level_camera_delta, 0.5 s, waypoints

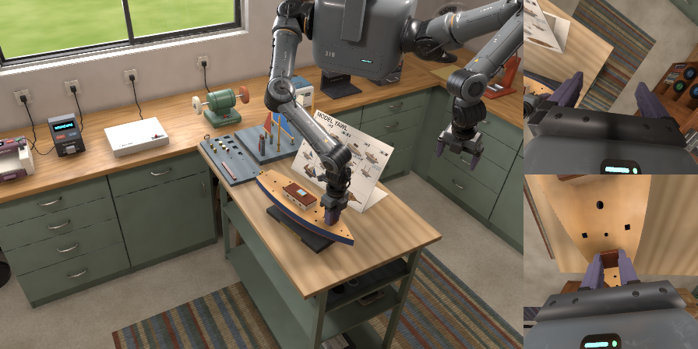R 258 1090 1159, 0 100 -1, 78 1 63, 29. L 606 778 1103, 20 94 28, 77 3 -64, 94. Base. Camera 1237, 0 61 79, 100 0 0

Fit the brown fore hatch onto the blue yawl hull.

R500504500500500500512 L500500500500500500500 B500500500
